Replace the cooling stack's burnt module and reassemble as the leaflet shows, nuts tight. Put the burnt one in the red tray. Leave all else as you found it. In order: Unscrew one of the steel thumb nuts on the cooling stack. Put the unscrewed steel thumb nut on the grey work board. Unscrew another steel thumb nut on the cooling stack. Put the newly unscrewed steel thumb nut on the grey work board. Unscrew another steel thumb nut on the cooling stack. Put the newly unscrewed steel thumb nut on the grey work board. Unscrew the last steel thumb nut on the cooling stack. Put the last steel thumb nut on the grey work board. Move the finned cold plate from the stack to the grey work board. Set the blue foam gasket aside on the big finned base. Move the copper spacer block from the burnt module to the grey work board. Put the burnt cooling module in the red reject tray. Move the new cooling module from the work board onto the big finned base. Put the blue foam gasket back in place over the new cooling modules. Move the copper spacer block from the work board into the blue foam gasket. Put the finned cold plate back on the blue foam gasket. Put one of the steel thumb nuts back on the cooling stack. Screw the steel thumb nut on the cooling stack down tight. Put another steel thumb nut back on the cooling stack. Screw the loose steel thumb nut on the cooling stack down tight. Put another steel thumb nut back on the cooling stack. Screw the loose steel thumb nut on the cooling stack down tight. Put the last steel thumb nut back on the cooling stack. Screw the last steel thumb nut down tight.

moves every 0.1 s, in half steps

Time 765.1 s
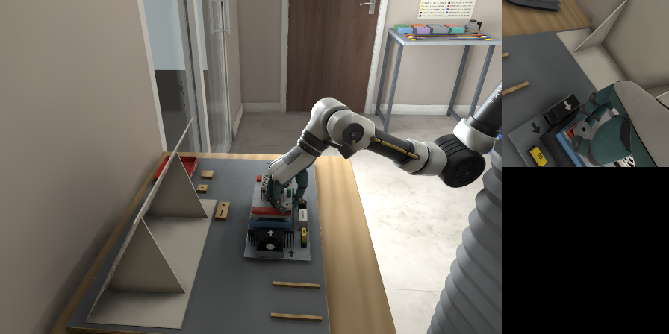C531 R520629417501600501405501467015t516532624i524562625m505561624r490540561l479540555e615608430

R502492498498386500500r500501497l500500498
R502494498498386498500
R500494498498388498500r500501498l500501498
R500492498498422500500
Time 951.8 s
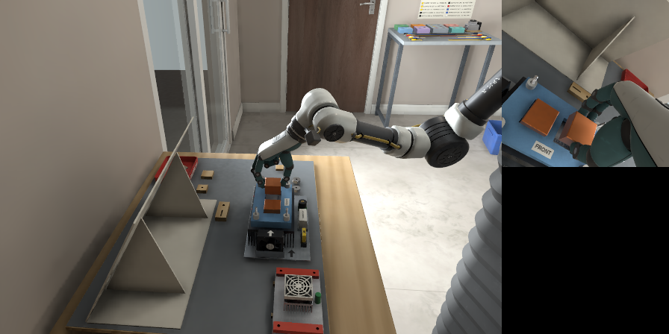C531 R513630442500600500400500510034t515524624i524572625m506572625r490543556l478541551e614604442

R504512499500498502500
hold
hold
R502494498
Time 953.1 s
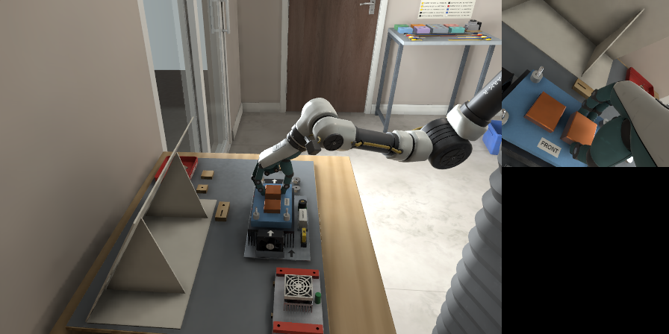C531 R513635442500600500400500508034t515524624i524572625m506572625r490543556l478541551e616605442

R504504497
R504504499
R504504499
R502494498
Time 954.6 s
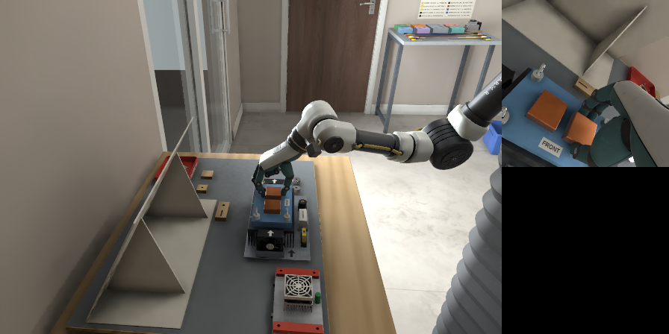C531 R513637442500600500400500509034t515524624i524572625m506572625r490543556l478541551e616605442

hold
hold
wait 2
R502496498t502521494i499488497m499489496
Rt500502500i500499500m500499500
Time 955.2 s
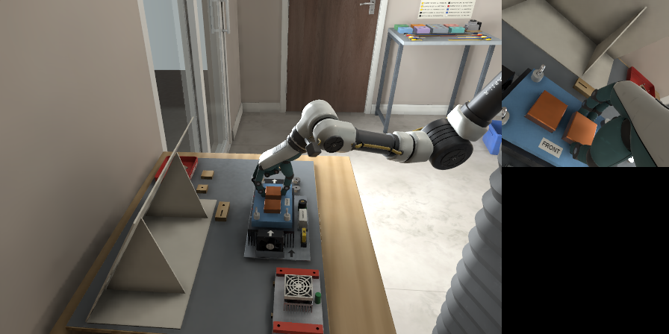C531 R513636441500600500400500508034t515524624i524572625m506572625r490543556l478541551e616605442

R502496500t500498500i500502500m500502500
Rt500497500i500504500m500504500
Rt500490500i500509500m500509500r500499502l500500502
Rt500479499i500519500m500518500r500498504
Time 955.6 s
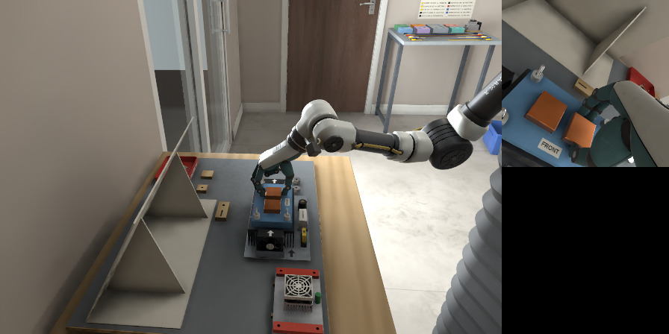C531 R513636442500600500400500508043t515518624i524577625m506577625r490543556l478541551e616605442

Rt500483500i500513500m500513500r500497505l501498505
Rt500491500r500498506l500499503
Rt500499500r500500504l501497504
Rt500502500r500500504l501499503
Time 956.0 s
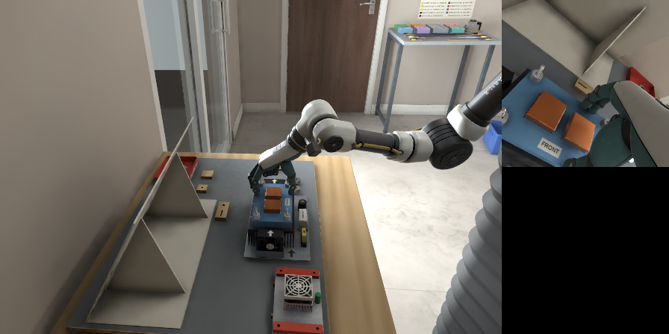C531 R513636442500600500400500508072t515502624i524590625m506589625r490540563l478540556e616605442

Rr500500502
Rr500500502l500500502
R502494498r500500502
R502492498l500500501
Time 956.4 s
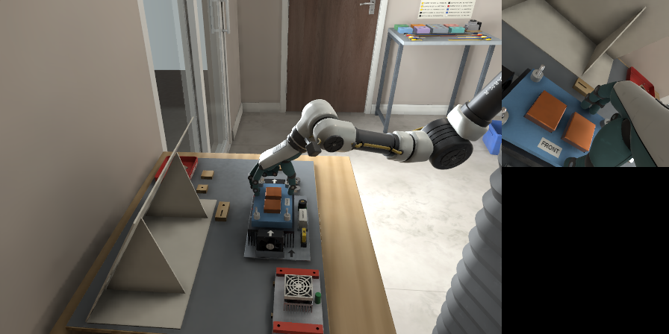C531 R513636442500600500400500508071t515504624i524589625m506590625r490540565l479539559e616605442

R502482498500496500500
R502466498500492500500
R501452496500486500500
R504442487502478500500
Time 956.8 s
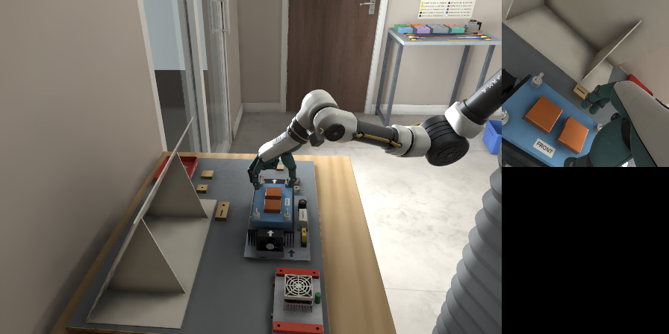C531 R513629441500600500400500501071t515504624i524589625m506590625r490540566l479539559e615604444

R504448471500472500500
R504464450500466500500
R505482436500462500500
R506492427500462500500
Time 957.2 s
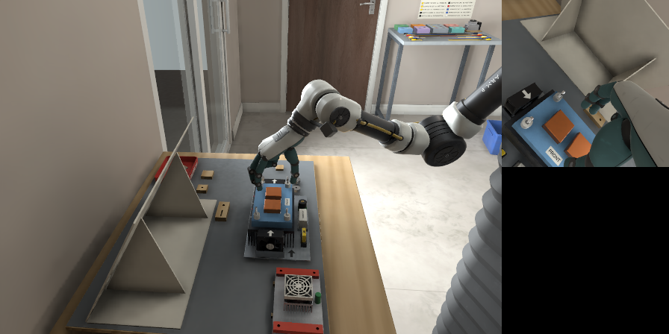C531 R514623431500600501403500476071t515504624i524589625m506590625r490540566l479539559e612603442

R507494425500462500500
R507496425500462498500
R508494427500462500500
R508496427498462500500
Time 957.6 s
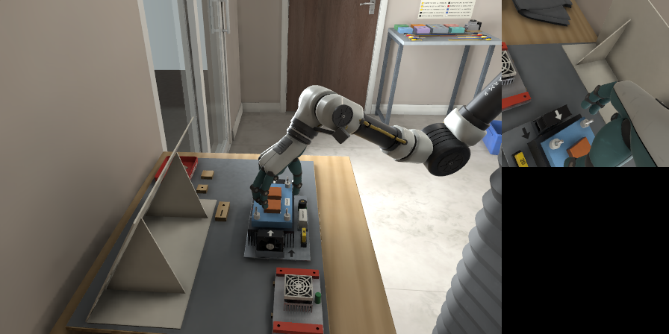C531 R515623417500600501412500453071t515504624i524589625m506590625r490540566l479539559e609604433

R508496429498462500500
R509496431500462500500
R511498433500462500500
R511498434500462500500
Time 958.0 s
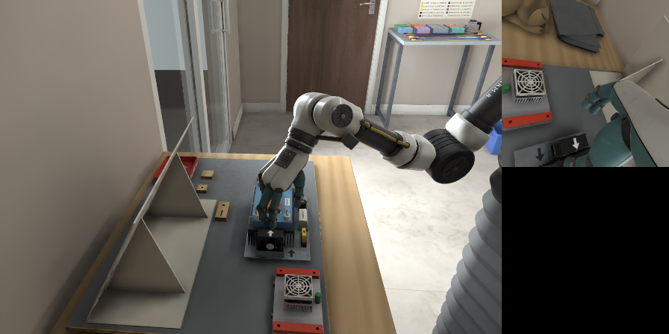C531 R517623403500600500428500431071t515504624i524589625m506590625r490540566l479539559e606603424

R512498436500462500500
R512500438500462500500
R513502440500462500500
R513500442500462500500
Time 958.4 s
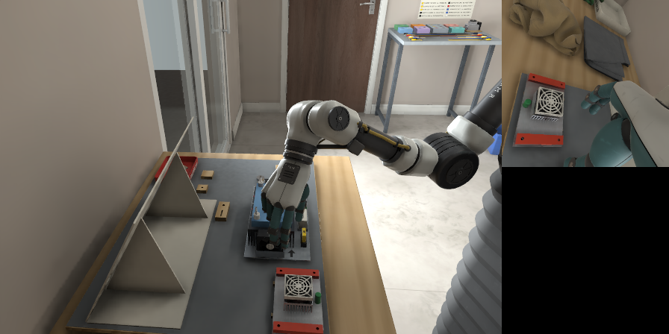C531 R519624390500600501449500414071t515504624i524589625m506590625r490540566l479539559e603601415

R513500444500464500500
R513500442498462500500
R513504444498464498500
R512508447500466500500
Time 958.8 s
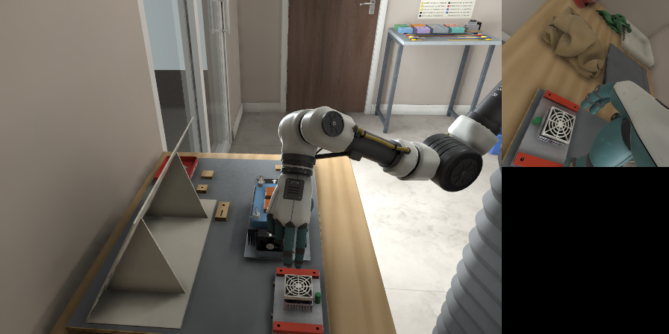C531 R521625377500600500477500403071t515504624i524589625m506590625r490540566l479539559e600597408

R512520457500472500500
R510538467500480500500
R507550482500488500500
R504548491
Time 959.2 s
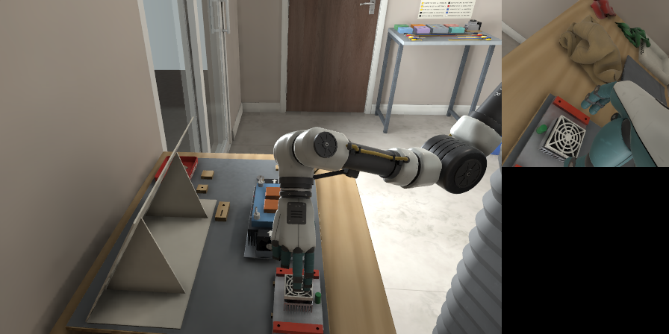C531 R523633372500600500490500400071t515504624i524589625m506590625r490540566l479539559e599596404

R504536497
R502516500
hold
hold
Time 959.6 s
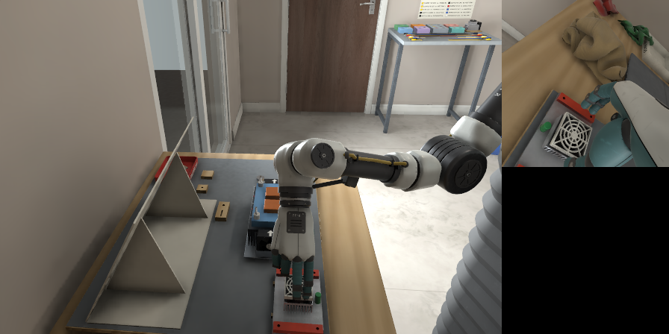C531 R523638372500600500490500400071t515504624i524589625m506590625r490540566l479539559e600596404

R500514500
R498534498
R498548498500502500500
R500550500
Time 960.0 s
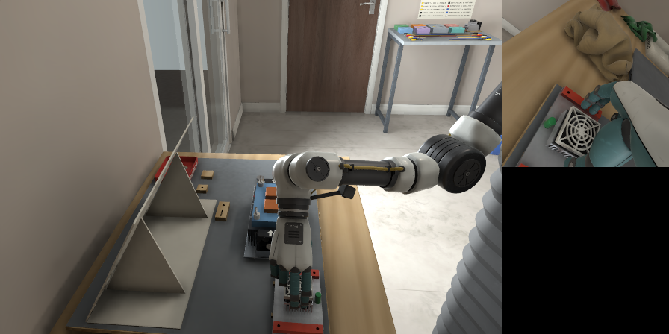C531 R522646372501600500490500401071t515504624i524589625m506590625r490540566l479539559e599596404

R502542500
R504528499
R504512499
hold
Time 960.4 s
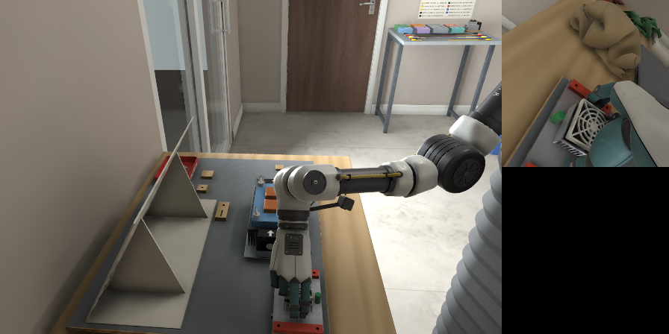C531 R522651372500600500489500401071t515504624i524589625m506590625r490540566l479539559e599596405

hold
Rt500506500i500494500m500494500
Rt500512500i500488500m500488500
R502496498t500512500i500488500m500488500
Rt500501500i500499500m500499500
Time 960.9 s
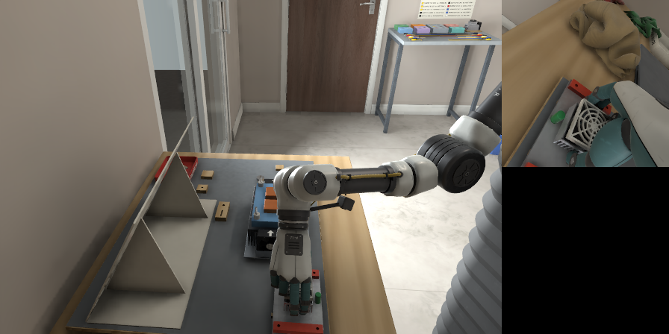C531 R522651372500600500489500401053t515513624i524581626m506581626r490540566l479539559e599596405

Rt501508500i499497500m500497499r500500499l500500499
Rt502523496i499490499m500490497r500500497l501500498
Rt503536491i498483497m500483495l501500497
Rt503533491i499483497r500500497
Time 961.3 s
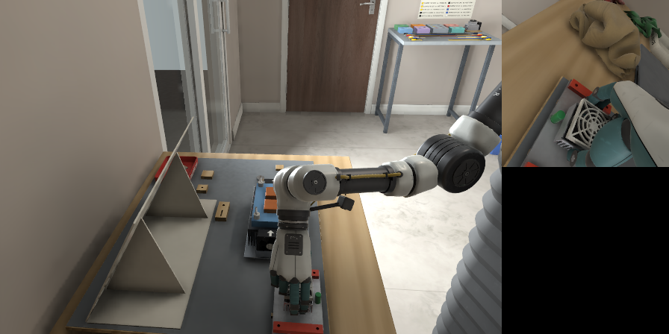C531 R522651372500600500489500401050t515515624i523580625m507580625r490540564l479539557e599596405

Rt503535490i499479496m499480495r500500497l501500497
Rr500500497
Rr500500497l500501498
Ri498481496r500500497l500500498
hold
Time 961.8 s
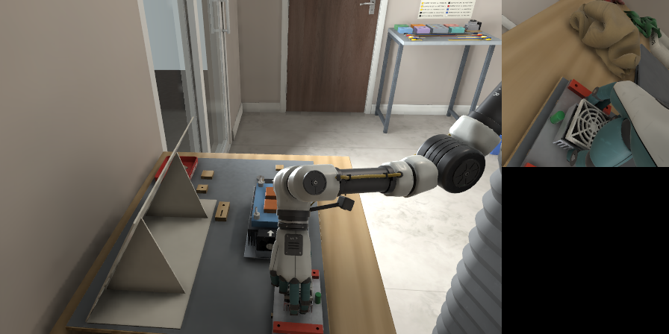C531 R522651372500600500489500401050t515514624i524579625m506579625r490540559l479539554e599596405

Rt503536490m500482495r500501497l500501498
hold
hold
R502486500
R502474500t502536490r499501499l500501499
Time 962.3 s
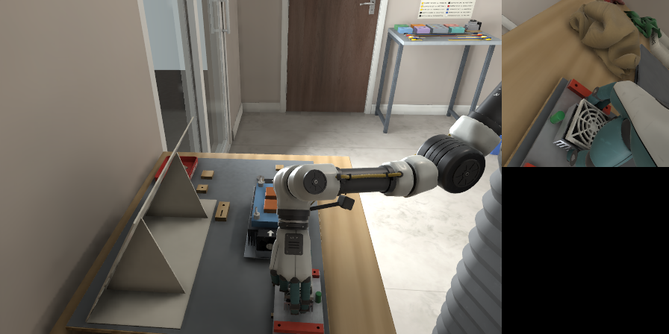C531 R522650372501600500489500401050t515514624i524579625m507579625r490541557l479540552e599596405

R500456500
R502440502
R500422508m499482495r500501499
R498410519
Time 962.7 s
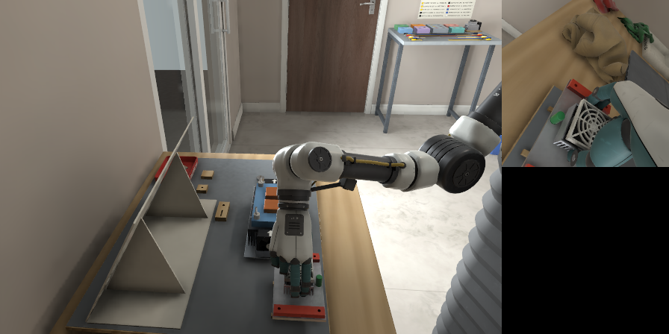C531 R522640373500600500489500401050t514514624i524579625m507579625r490542556l478541551e599596405

R496410529
R495416538500498500500
R492432551
R491450565
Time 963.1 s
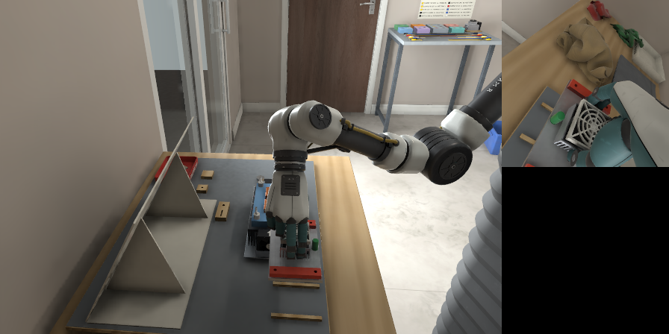C531 R520623383500600500490500400050t514514624i524579625m506579625r490542556l478541551e596595411

R490470584
R489482596
R488492600
R486494603
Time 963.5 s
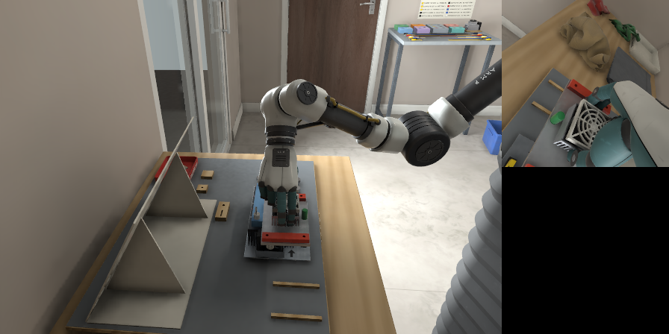C531 R517621400500600500490500400050t514514624i524579625m506579625r490542556l478541551e593593426

R488494600
R488494602
R488494594
R489494586
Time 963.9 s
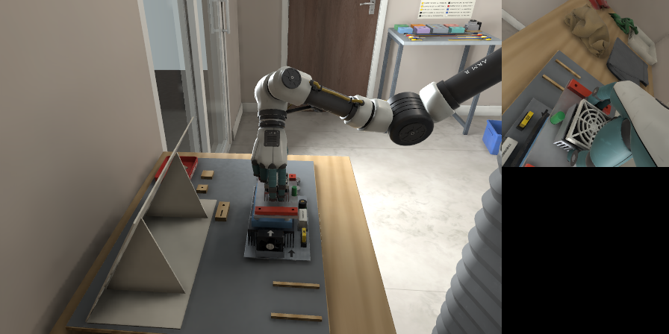C531 R514621422500600500490500400050t514514624i524579625m506579625r490542556l478541551e590588442

R493494567
R496496552
R499504535502500502500
R500512518
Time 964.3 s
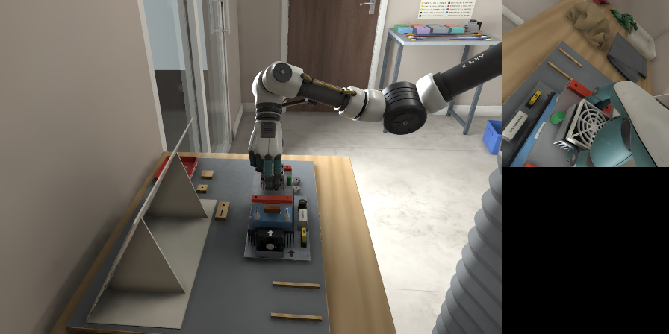C531 R512622434500600500490500400050t514514624i524579625m506579625r490542556l478541551e589584448

R503508505
R502500500t504536490i498482497r500501500
hold
hold
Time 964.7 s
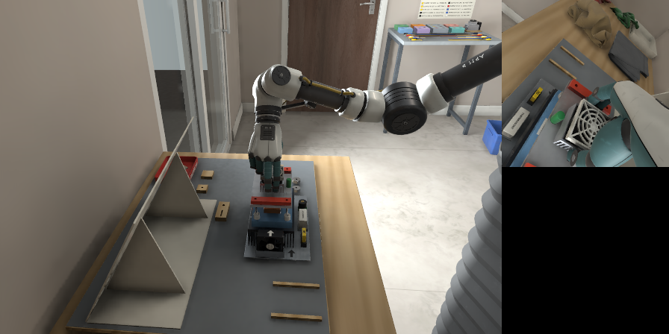C531 R512623435500600500490500400050t515514624i523579625m506579625r490543556l478541551e589584448

R504500497
R504506497
hold
hold
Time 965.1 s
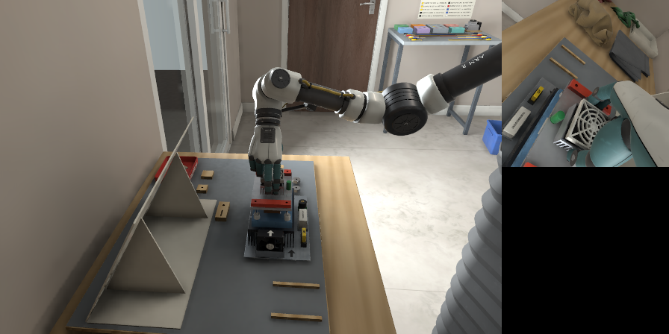C531 R512625434500600500490500400050t515514624i523579625m506579625r490543556l478541551e589585448

R504494497500500500500
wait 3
R504496499
R502500500
R502502500
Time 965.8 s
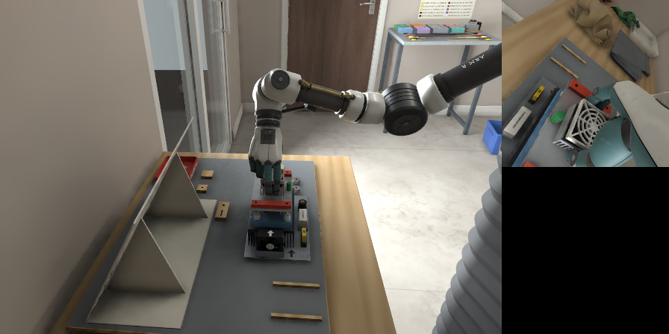C531 R512626434500600500490500400050t515514624i523579625m506579625r490543556l478541551e589585448

R502502498
R504504497
R504506497
R504504497
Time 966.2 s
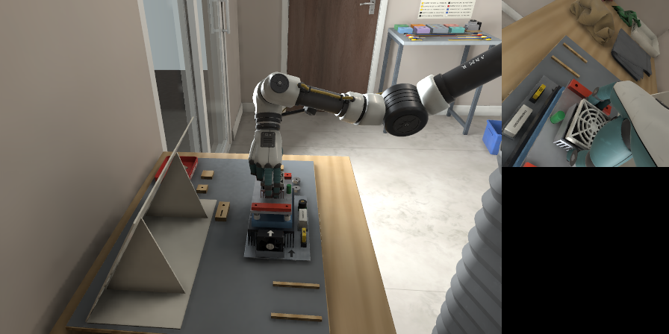C531 R512628434500600500490500400050t515514624i523579625m506579625r490543556l478541551e590585447

R502504498
R504504497
R504504497
R504504497
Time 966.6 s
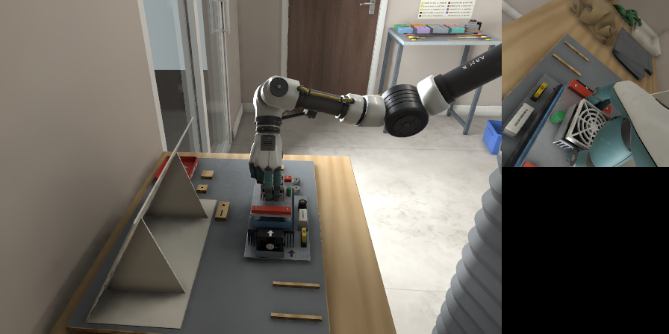C531 R512630434500600500490500400050t515514624i523579625m506579625r490543556l478541551e590585447

R502504498
R502502498t502536490i499481497
R504494497
hold
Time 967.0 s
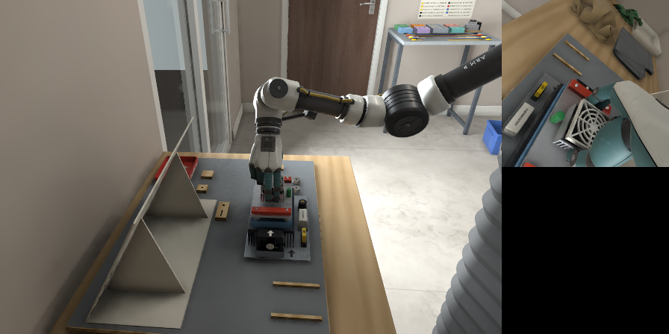C531 R512631434500600500490500400050t515514624i524579625m506579625r490543556l478541551e589585446

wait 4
R502496500t501530493i499485498m499486497
Rt500512498i500494499m500495499
Rt500499500i500501500m500501500
Rt500497500i500503500m500503500
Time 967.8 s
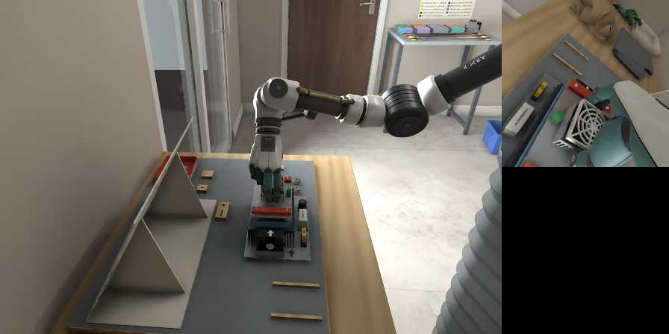C531 R512631434500600500490500400052t515513624i524580625m506580625r490543556l478541551e590585447

Rt500495500i500505500m500505500
Rt500487500i500514500m500514500r500500503l501498502
Rt500489500i500510500m500510500r500498506l500498505
Rt500494500i499505500m500505500r500499504l500498505
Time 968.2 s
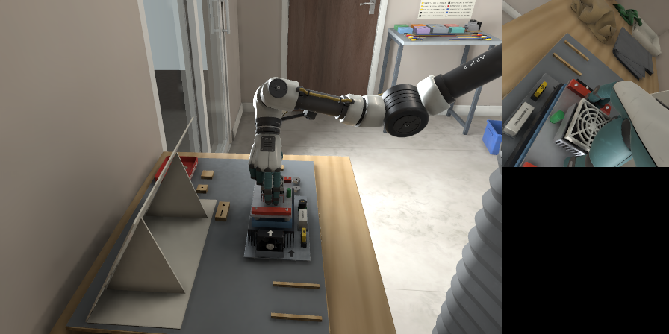C531 R512631435500600500490500400075t515502625i524592626m507592625r490543559l479540553e589585447

R504496497r500498505
Rt500502500r500499504
Ri500499500r500498503l501500502
R504494497r500500502
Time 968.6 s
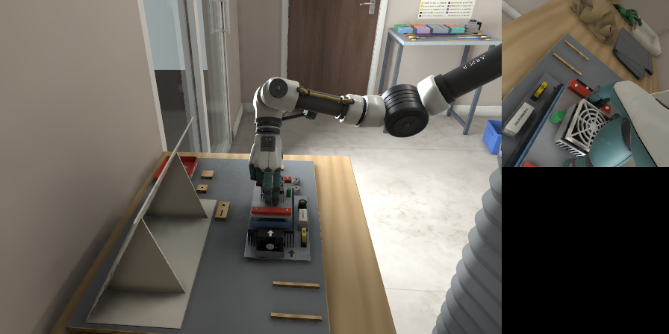C531 R512631434500600500490500400074t515502624i523591626m506591625r490541564l478539556e590585447

R502490498r500500502
R502474500l500500502
R502458500
R504446499
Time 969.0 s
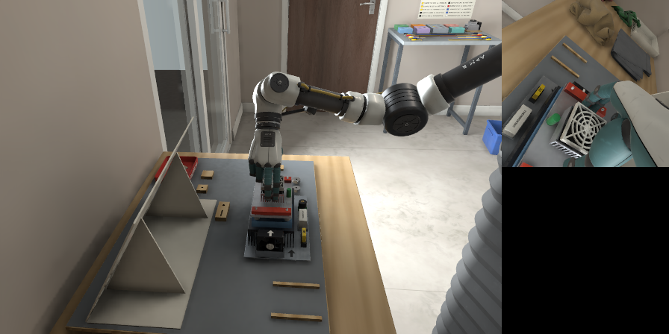C531 R512626434500600500490500400073t515502624i524591626m506591625r490540566l479539559e589585447

R504442499
R504458497
R502480498
hold
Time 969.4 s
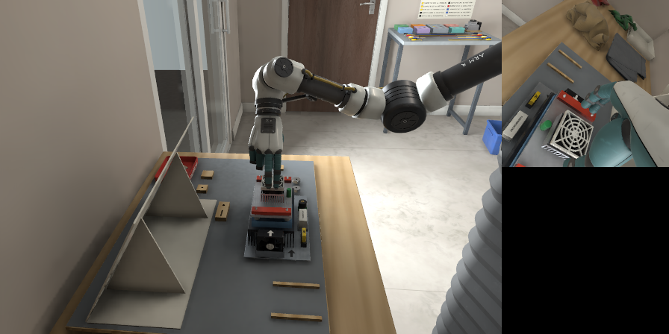C531 R512619434500600500490500400073t515503624i524591626m506591625r490540566l479539559e589583449

hold
R504492499500508500500t500504500i500497500m500495500
R505488503500516500500t500512500i500489500m500488500
R507488515500526500500m500488500
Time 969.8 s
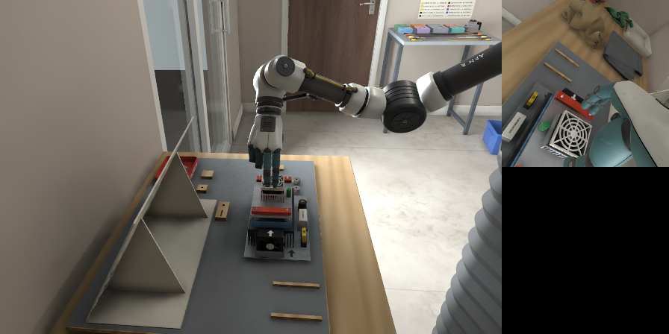C531 R512618434500600500487500401069t515504625i523589626m506589625r490540566l479539559e590584450

R511490524500532500500t500511500i500490500m500488500
R515494532500536500500t500510500i500489500m500495500
R516496538500538500500t500508500i500495500m500495500
R516498540500538500500t500502500i500495500m500496500
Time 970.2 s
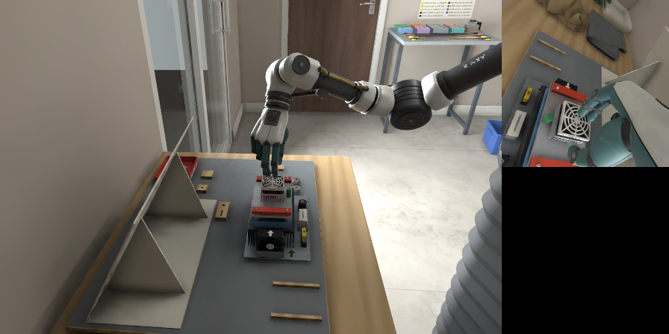C531 R515617441500600500461500408040t515520625i524574626m506576626r490540566l479539559e598586459

R516498540498538500500m500499500
R514498538500538500500t500508499i500493499m500496499r500500499l500500499
R509500537500538500500t500502500i500499500m500498500r499500500l501500500
R507500535500538500500t501512497i500494498m500493498r500500499l500500499
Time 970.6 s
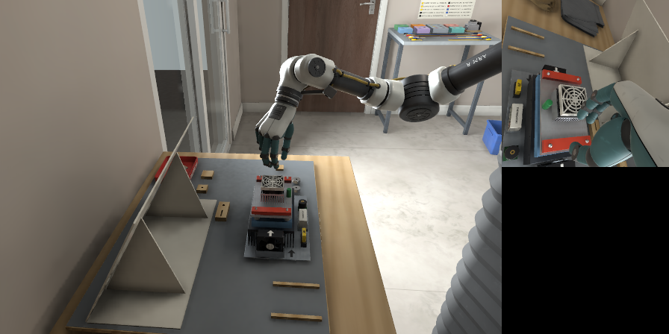C531 R517617449500600500440500420033t515523624i524570625m506572625r490540566l479539559e607586470

R503502536500536500500t500498500i500502500m500500501r500500501l500500501
R499502535500536502500i500502500m500501500
R495504534500538502500m500503501
R492506532500538500500
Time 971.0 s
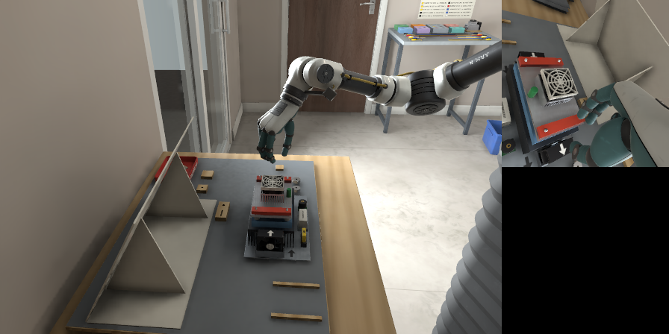C531 R516618458500600500419500442033t515523624i524571625m506571625r490540567l478539560e613585475

R488508531500538500500r500500499
R484508530502538500500
R481508528502536500500
R479510527502538500500
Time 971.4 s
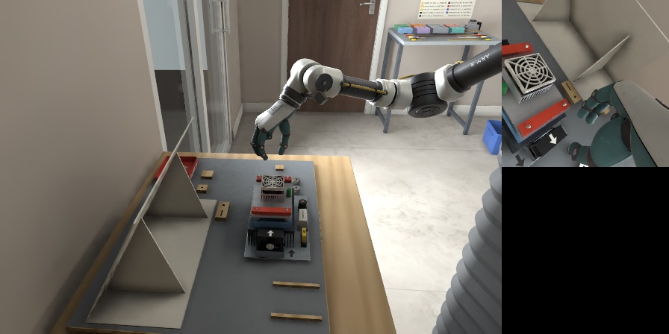C531 R513620464500600499407500463034t515522624i524571625m506571625r490540566l478539560e614587474

R477514529500538500500
R477518529500536500500
R477526529502536502500
R479540527502534502500
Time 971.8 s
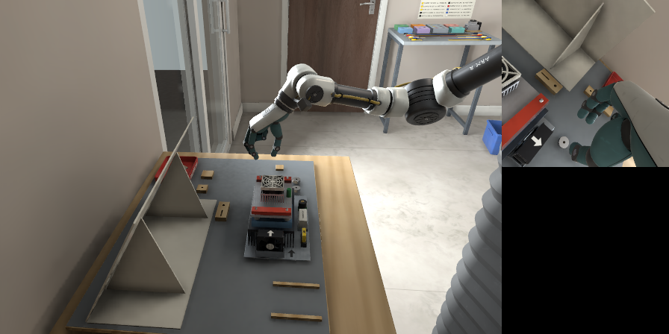C531 R508625471500600499400500493034t515522624i524571625m506571625r490540566l478539560e611590468

R482554524502532500500
R489572518502520500500
R494584511502510502500
R501572504
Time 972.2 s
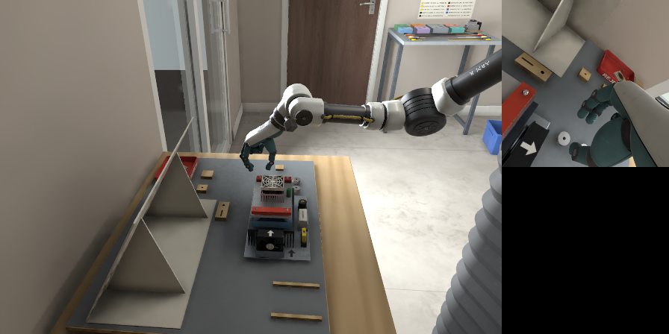C531 R505638475501600500400501508034t515522624i524571625m506571625r490540566l478539560e608593461

R502550502
R504524499500498500500
hold
hold
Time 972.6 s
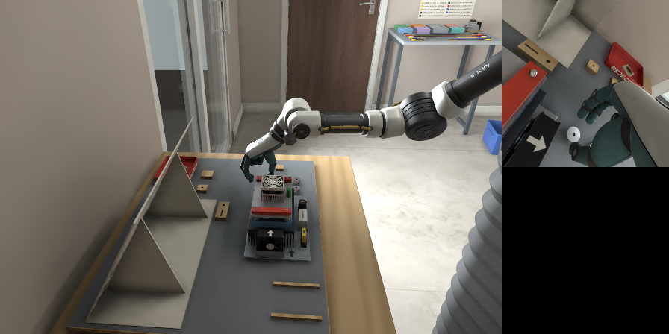C531 R505648476500600500400500508034t515522624i524571625m506571625r490540566l478539560e607594458

hold
R500516500
R500534502
R500538502
